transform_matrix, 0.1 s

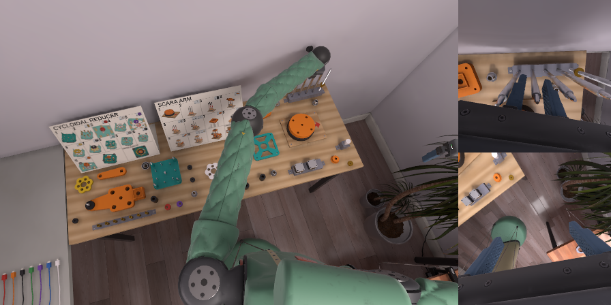R 520 -529 483, 0 0 -100, 0 -100 0, 110. L 1048 -149 197, 22 2 -97, 9 -100 0, 28. Base. Camera 170 178 1329, 35 3 -94, 8 -100 0
right matrix: 1.000 -0.002 -0.003 0.520 -0.002 -1.000 0.002 -0.529 -0.003 -0.002 -1.000 0.483; gripper: 0.110
left matrix: 0.971 0.086 0.224 1.048 0.083 -0.996 0.020 -0.149 0.224 0.000 -0.974 0.197; gripper: 0.028
base: 0.000 0.000 0.000

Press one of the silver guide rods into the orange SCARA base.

right matrix: 1.000 -0.002 -0.003 0.520 -0.002 -1.000 0.002 -0.528 -0.003 -0.002 -1.000 0.483
left matrix: 0.971 0.085 0.225 1.049 0.083 -0.996 0.019 -0.148 0.226 0.000 -0.974 0.186
